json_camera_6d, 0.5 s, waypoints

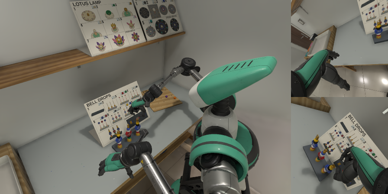R -52 119 1074, -2 83 56, -96 -17 23, 14, tips 18 27 107, 17 67 108, 6 43 74, -10 40 66, -21 39 60. L -113 307 707, 0 83 56, 95 17 -26, 96, tips 15 12 123, 21 -106 124, 4 -106 125, -13 -107 122, -28 -104 102. Base. Camera 883, 0 -83 -56
{"right": {"position": [-0.052, 0.119, 1.074], "rotation": [-0.285, 0.533, -0.797, -0.958, -0.173, 0.228], "gripper": 0.014, "thumb": [0.018, 0.027, 0.107], "index": [0.017, 0.067, 0.108], "middle": [0.006, 0.043, 0.074], "ring": [-0.010, 0.040, 0.066], "little": [-0.021, 0.039, 0.060]}, "left": {"position": [-0.113, 0.307, 0.707], "rotation": [0.315, -0.531, 0.786, 0.949, 0.173, -0.263], "gripper": 0.096, "thumb": [0.015, 0.012, 0.123], "index": [0.021, -0.106, 0.124], "middle": [0.004, -0.106, 0.125], "ring": [-0.013, -0.107, 0.122], "little": [-0.028, -0.104, 0.102]}, "base": [0.000, 0.000, 0.000]}

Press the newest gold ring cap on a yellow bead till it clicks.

{"right": {"position": [-0.049, 0.158, 1.097], "rotation": [-0.286, 0.533, -0.796, -0.958, -0.173, 0.228], "gripper": 0.014, "thumb": [0.018, 0.026, 0.107], "index": [0.017, 0.068, 0.109], "middle": [0.006, 0.043, 0.074], "ring": [-0.010, 0.040, 0.066], "little": [-0.021, 0.039, 0.060]}, "left": {"position": [-0.113, 0.307, 0.707], "rotation": [0.315, -0.531, 0.786, 0.949, 0.173, -0.263], "gripper": 0.096, "thumb": [0.015, 0.012, 0.123], "index": [0.021, -0.106, 0.124], "middle": [0.004, -0.106, 0.125], "ring": [-0.013, -0.107, 0.122], "little": [-0.028, -0.104, 0.102]}, "base": [0.000, 0.000, 0.000]}
